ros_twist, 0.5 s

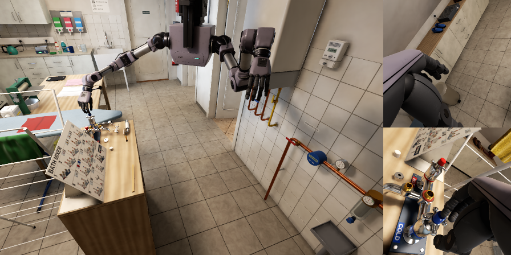R 435 -653 164, 5 -5 -100, 96 26 4, 31, tips 15 23 125, 22 68 125, 5 70 125, -11 40 66, -27 38 60. L 593 424 530, 0 0 -100, -100 0 0, 96, tips 15 12 123, 26 -105 124, 5 -106 125, -16 -106 122, -40 -102 103. Base. Camera 1357 370 831, -80 -21 -57, -27 96 3

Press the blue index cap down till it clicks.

right_twist: {linear: {x: 0.001, y: 0.000, z: 0.001}, angular: {x: 0.00, y: 0.00, z: 0.00}}
right_gripper: {position: 0.032}
right_thumb: {thumb_x: 0.000, thumb_y: 0.000, thumb_z: 0.000}
right_index: {index_x: -0.001, index_y: 0.002, index_z: 0.000}
right_middle: {middle_x: 0.000, middle_y: 0.000, middle_z: 0.000}
right_ring: {ring_x: 0.000, ring_y: 0.000, ring_z: 0.000}
right_little: {little_x: 0.000, little_y: 0.000, little_z: 0.000}
left_twist: {linear: {x: 0.000, y: 0.000, z: 0.000}, angular: {x: 0.00, y: 0.00, z: 0.00}}
left_gripper: {position: 0.096}
left_thumb: {thumb_x: 0.000, thumb_y: 0.000, thumb_z: 0.000}
left_index: {index_x: 0.000, index_y: 0.000, index_z: 0.000}
left_middle: {middle_x: 0.000, middle_y: 0.000, middle_z: 0.000}
left_ring: {ring_x: 0.000, ring_y: 0.000, ring_z: 0.000}
left_little: {little_x: 0.000, little_y: 0.000, little_z: 0.000}
cmd_vel: {linear: {x: 0.000, y: 0.000}, angular: {z: 0.000}}
